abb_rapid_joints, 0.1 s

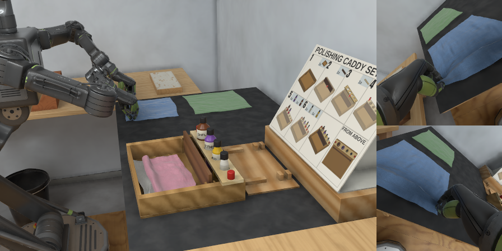R joints 68 24 -90 120 30 -96 98, 417 -18 14, 3 5 -100, 100 -8 2, 0, tips 16 51 121, 15 65 124, 7 45 63, -10 43 56, -22 42 51. L joints 91 61 -114 129 -144 59 -95, 431 202 15, 1 -5 -100, -100 6 -1, 0, tips 16 -41 122, 16 -55 124, 7 -45 63, -11 -43 56, -22 -42 51. Torso joints 371. Base. Camera 356 -1533 591, 18 90 -39, 98 -22 -5
T_ROB_R: MoveAbsJ [68.5,23.9,-89.7,120.5,30.3,-96.0,98.4], vmax, fine, tool0;
T_ROB_R: g_MoveTo 0.0;
T_ROB_R: Set_thumb [16.2,50.9,121.4];
T_ROB_R: Set_index [15.4,64.8,124.3];
T_ROB_R: Set_middle [6.5,44.6,62.7];
T_ROB_R: Set_ring [-10.0,43.2,55.8];
T_ROB_R: Set_little [-21.8,41.7,50.9];
T_ROB_L: MoveAbsJ [91.2,60.6,-113.9,128.5,-143.9,59.2,-95.2], vmax, fine, tool0;
T_ROB_L: g_MoveTo 0.0;
T_ROB_L: Set_thumb [16.4,-40.5,122.1];
T_ROB_L: Set_index [16.3,-55.2,124.0];
T_ROB_L: Set_middle [6.6,-45.5,62.5];
T_ROB_L: Set_ring [-10.5,-43.2,55.7];
T_ROB_L: Set_little [-21.9,-41.6,51.1];
Set_torso [370.8];
Set_base [0.0,0.0,0.0];

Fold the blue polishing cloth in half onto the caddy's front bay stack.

T_ROB_R: MoveAbsJ [68.5,23.8,-89.5,120.4,30.6,-96.2,98.3], vmax, fine, tool0;
T_ROB_R: Set_thumb [16.9,60.9,116.7];
T_ROB_R: Set_index [17.7,49.7,119.6];
T_ROB_R: Set_middle [6.5,44.4,62.9];
T_ROB_R: Set_ring [-10.1,43.4,55.6];
T_ROB_R: Set_little [-21.5,41.7,50.9];
T_ROB_L: MoveAbsJ [91.3,60.8,-113.9,128.6,-143.6,59.3,-95.5], vmax, fine, tool0;
T_ROB_L: g_MoveTo 0.3;
T_ROB_L: Set_thumb [17.4,-53.4,117.1];
T_ROB_L: Set_index [19.0,-39.3,117.2];
T_ROB_L: Set_middle [6.6,-45.5,62.6];
T_ROB_L: Set_ring [-10.8,-43.6,55.5];
T_ROB_L: Set_little [-21.4,-41.5,51.3];
Set_base [0.0,-0.1,0.0];
